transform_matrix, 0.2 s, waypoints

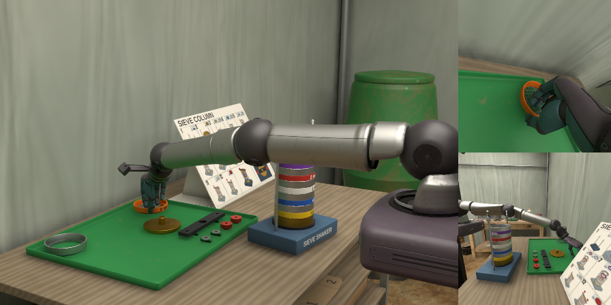R 859 -169 31, 14 -12 -98, 75 -63 19, 20, tips 15 30 124, 21 65 125, 4 64 125, -13 65 121, -28 67 109. Base. Camera -113 1058 551, 48 -84 -23, -87 -50 0
matrix: 0.644 0.751 0.144 0.859 0.765 -0.632 -0.124 -0.169 -0.002 0.191 -0.982 0.031; gripper: 0.020; thumb: 0.015 0.030 0.124; index: 0.021 0.065 0.125; middle: 0.004 0.064 0.125; ring: -0.013 0.065 0.121; little: -0.028 0.067 0.109
base: 0.000 0.000 0.000

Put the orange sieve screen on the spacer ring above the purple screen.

matrix: 0.644 0.751 0.145 0.859 0.765 -0.632 -0.124 -0.170 -0.001 0.191 -0.982 0.026; middle: 0.004 0.065 0.125
